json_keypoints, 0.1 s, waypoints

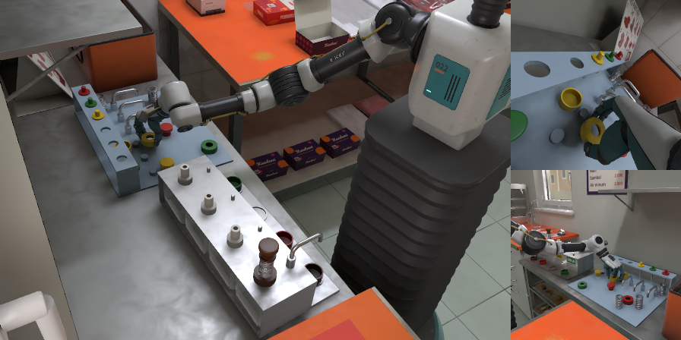R 438 -672 839, 0 0 -100, 15 -99 0, 42, tips 15 19 124, 24 75 125, 6 77 125, -10 41 57, -22 42 51. Base. Camera 1085 408 1834, -54 -52 -67, -74 67 7
{"arm": {"points": [438.5, -671.9, 959.2, 433.8, -641.6, 839.2, 443.1, -702.7, 839.3], "thumb": [15.1, 19.2, 124.2], "index": [24.0, 75.3, 125.1], "middle": [6.1, 76.6, 125.1], "ring": [-9.9, 41.2, 56.8], "little": [-21.9, 41.6, 51.0]}, "base": [0.0, 0.0, 0.000]}

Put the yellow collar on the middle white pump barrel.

{"arm": {"points": [469.5, -601.7, 1013.7, 461.3, -580.0, 893.6, 477.9, -624.2, 893.7], "thumb": [16.1, 39.6, 119.0], "index": [22.7, 64.2, 123.3], "middle": [6.0, 66.6, 122.8], "ring": [-9.9, 42.1, 55.9], "little": [-21.5, 41.6, 50.7]}, "base": [-0.4, 0.4, 0.000]}
